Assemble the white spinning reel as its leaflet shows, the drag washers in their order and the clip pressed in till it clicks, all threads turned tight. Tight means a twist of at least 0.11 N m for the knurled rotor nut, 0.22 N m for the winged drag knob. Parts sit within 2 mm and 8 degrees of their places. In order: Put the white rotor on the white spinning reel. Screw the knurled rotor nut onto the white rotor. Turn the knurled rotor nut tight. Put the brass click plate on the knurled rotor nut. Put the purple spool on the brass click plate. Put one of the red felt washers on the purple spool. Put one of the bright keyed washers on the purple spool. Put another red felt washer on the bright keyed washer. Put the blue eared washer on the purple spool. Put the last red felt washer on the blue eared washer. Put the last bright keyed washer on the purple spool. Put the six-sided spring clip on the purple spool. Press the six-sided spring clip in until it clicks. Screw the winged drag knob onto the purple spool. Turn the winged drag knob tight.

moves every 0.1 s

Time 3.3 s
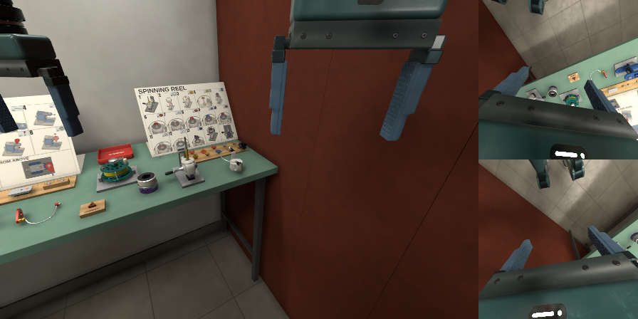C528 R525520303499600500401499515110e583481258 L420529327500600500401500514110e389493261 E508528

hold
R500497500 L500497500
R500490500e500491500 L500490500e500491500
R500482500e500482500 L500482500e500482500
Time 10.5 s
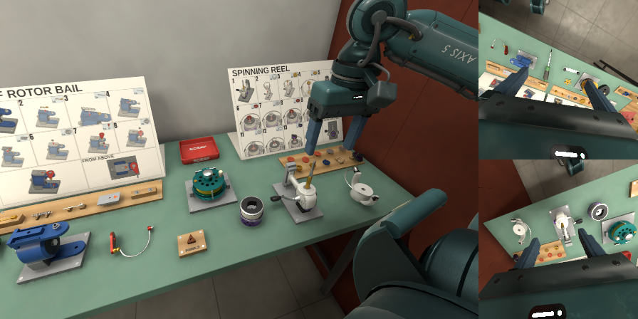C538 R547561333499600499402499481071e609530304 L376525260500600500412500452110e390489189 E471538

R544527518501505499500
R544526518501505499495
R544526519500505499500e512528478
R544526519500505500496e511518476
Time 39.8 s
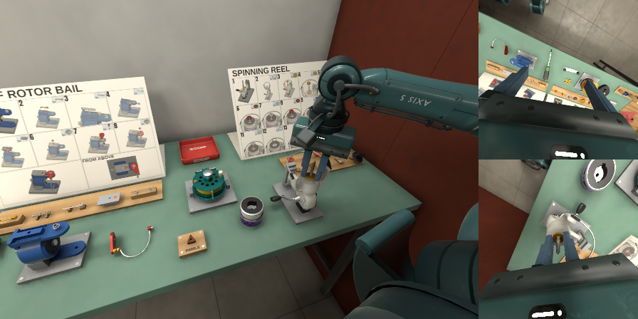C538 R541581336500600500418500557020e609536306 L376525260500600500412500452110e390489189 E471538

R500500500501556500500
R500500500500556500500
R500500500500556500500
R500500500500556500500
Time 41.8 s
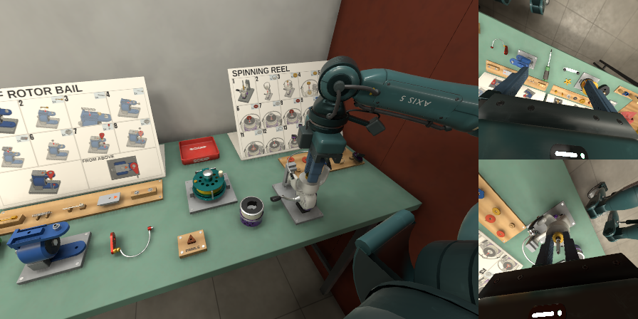C538 R541581336500600500493500400020e609536306 L376525260500600500412500452110e391489189 E471538

hold
hold
R500500500500500500510
R500500500500500500508
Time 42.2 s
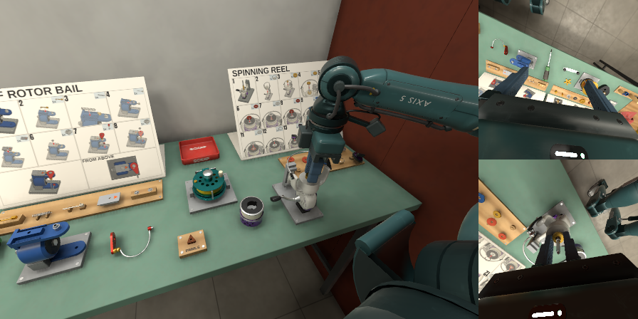C538 R541581336500600500490500400025e609536306 L376525260500600500412500452110e391489189 E471538

hold
hold
R500500500500496500500
R500500500500475500500
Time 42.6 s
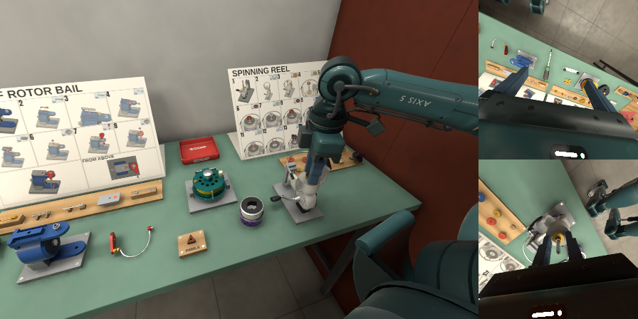C538 R541581336500600500493500400028e609536306 L376525260500600500412500452110e391489189 E471538

R500500500500454500500
R500500500500446500500
R500500500500444500500
R500500500500443500500e499497499
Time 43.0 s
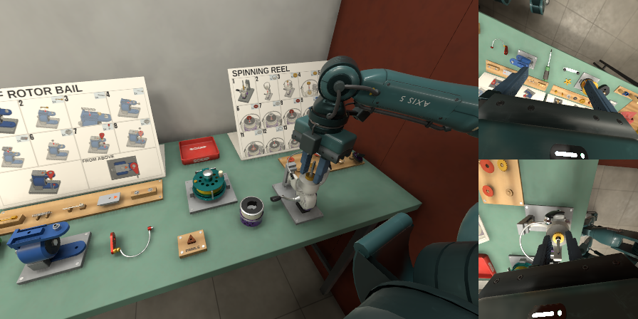C538 R541581336500600500564500423028e609537306 L376525260500600500412500452110e391489189 E471538

R500500500500442500500
R500500500500443500500
R500501500500443500500
R500500500500444500500
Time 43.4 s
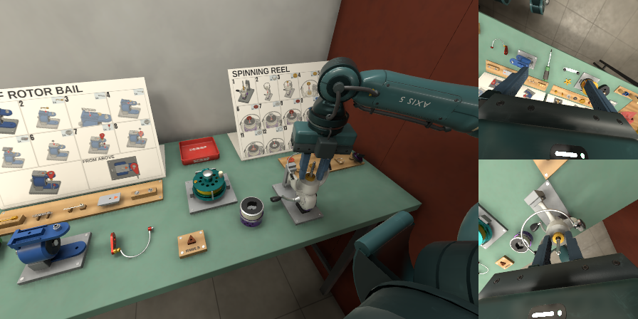C538 R541582336500600500600500501028e609536306 L376525260500600499412500452110e390489189 E471538

R500499500500444500500
R500500500500444500500
R500500500500442500500
R500500500500442500500
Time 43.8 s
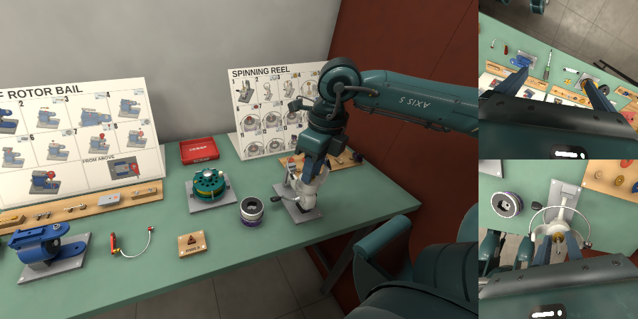C538 R541581336500600500564500577028e609537306 L376525260500600500412500452110e390489189 E471538

R500500500500443500500
R500500500500444500500e500497499 Le501500500
R500500500499444500500 Le498503501
R500499500499443500500
